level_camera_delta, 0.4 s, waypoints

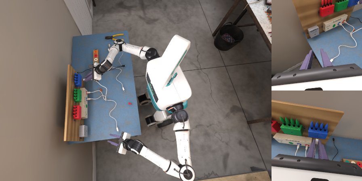R -407 990 469, -76 64 -9, -12 0 99, 12. L -196 1055 25, -74 64 21, 27 0 96, 34. Base. Camera 1949, -1 94 35, 100 2 0

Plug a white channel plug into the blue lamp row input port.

R487499499500500500488 L501500499500500500501 B500500500
